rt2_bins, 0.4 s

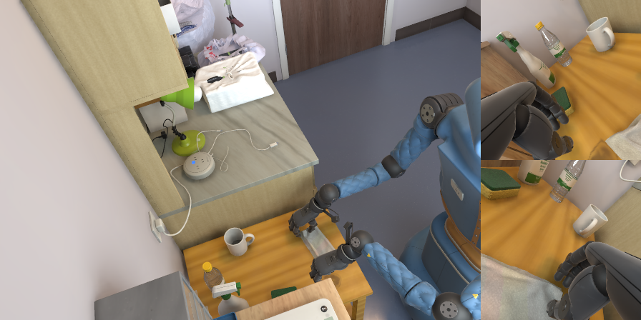R 635 -264 527, 3 0 -100, 99 -11 3, 30, tips 17 23 123, 26 70 124, 6 70 125, -15 71 121. L 648 -45 602, 10 -1 -100, -99 8 -10, 19, tips 17 -29 123, 25 -64 125, 6 -65 124, -14 -64 121. Camera 857 520 1914, -5 -67 -74, -94 28 -19

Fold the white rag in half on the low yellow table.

0 129 128 126 128 128 128 200 128 132 128 128 124 128 128 124 128 128 124 128 128 128 128 128 128 128 206 128 128 128 128 128 128 128 128 128 128 128 128
